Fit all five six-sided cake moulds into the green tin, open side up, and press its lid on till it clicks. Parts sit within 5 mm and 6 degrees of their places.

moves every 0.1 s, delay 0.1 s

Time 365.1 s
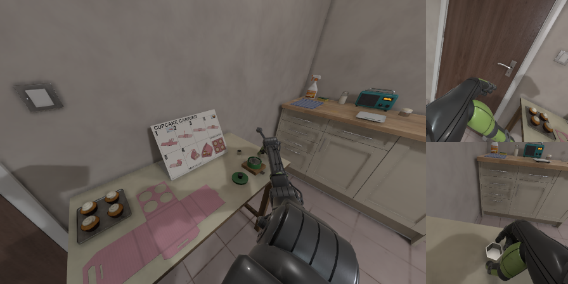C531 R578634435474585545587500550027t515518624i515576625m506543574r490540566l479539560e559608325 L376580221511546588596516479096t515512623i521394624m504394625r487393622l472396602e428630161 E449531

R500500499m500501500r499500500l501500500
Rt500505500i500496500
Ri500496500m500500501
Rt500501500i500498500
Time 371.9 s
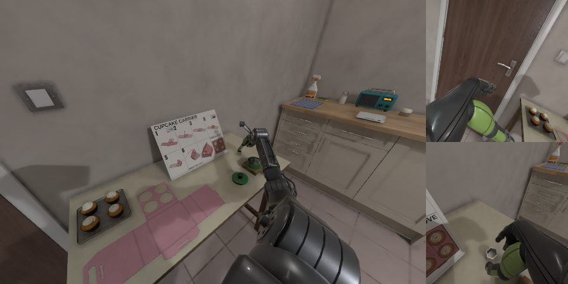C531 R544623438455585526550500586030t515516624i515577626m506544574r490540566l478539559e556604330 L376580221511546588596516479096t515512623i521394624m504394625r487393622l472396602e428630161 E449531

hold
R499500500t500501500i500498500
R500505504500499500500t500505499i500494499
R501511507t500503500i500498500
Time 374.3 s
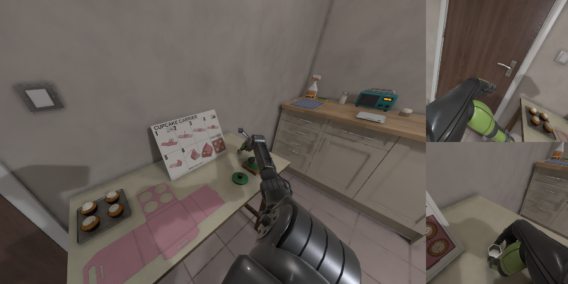C531 R544632441454585526550500587012t515527624i515565625m507544564r491541558l479540552e552604331 L376580221511546588596516479096t515512623i521394624m504394625r487393622l472396602e428630161 E449531

R502456492500509500500
R508464478500510500500r500502499l500501499
R515477465500511500500
R520489456499511500500e517524472
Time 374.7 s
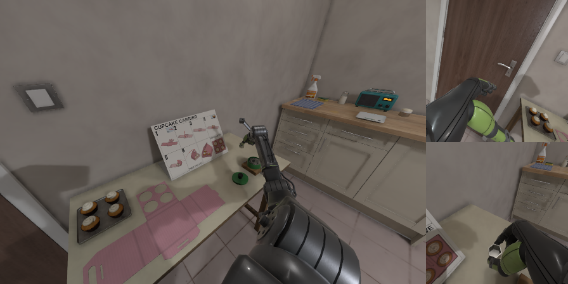C531 R546617435458585532561500579013t515527624i515565625m507545563r490542556l478542551e555605330 L376580221511546588596516479096t515512623i521394624m504394625r487393622l472396602e428630161 E449531

R521496453499511500500e515525469
R521500452499511500500
R520502455500510500500
R515508466499507500500
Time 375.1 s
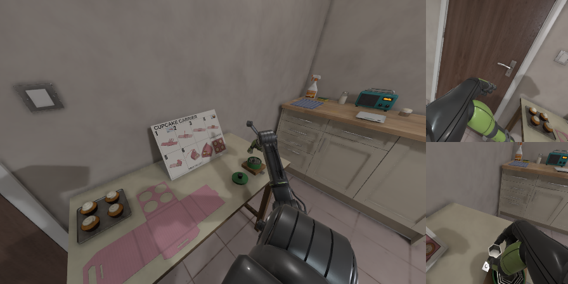C531 R555615416464585539573500568013t515527624i515565625m507545563r490543556l478542551e561615317 L376580221511546588596516479096t515512623i521394624m504394625r487393622l472396602e428630162 E449531

R510513477499503500500
R505510488
hold
hold
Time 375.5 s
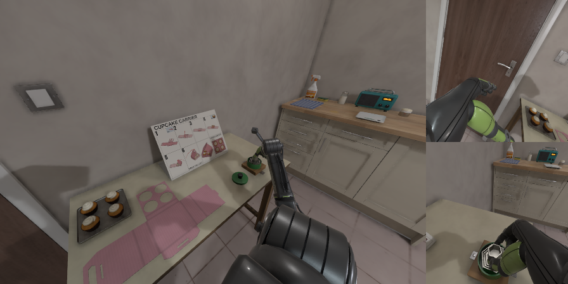C531 R559619408466585540576500564013t515527624i515565625m507545563r490543556l478542551e561622308 L376580221511546588596516479096t515512623i521394624m504394625r487393622l472396602e428630162 E449531

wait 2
R499499500
R498500501
hold
R499499500500501500500
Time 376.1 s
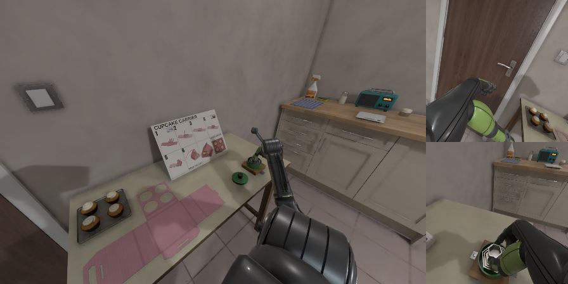C531 R559619408466585540576500565013t515527624i515565625m507545563r490543556l478542551e561621308 L376580221511546588596516479096t515512623i521394624m504394625r487393622l472396602e428630162 E449531

hold
hold
R499501499500499499500
R500504499
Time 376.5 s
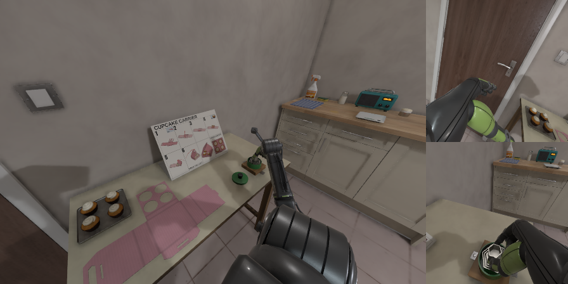C531 R559619408466585540577500564013t515527624i515565625m507545563r490543556l478542551e561621308 L376580221511546588596516479096t515512623i521394624m504394625r487393622l472396602e428630162 E449531

R500506499
R500507499
R499508500
R499507500
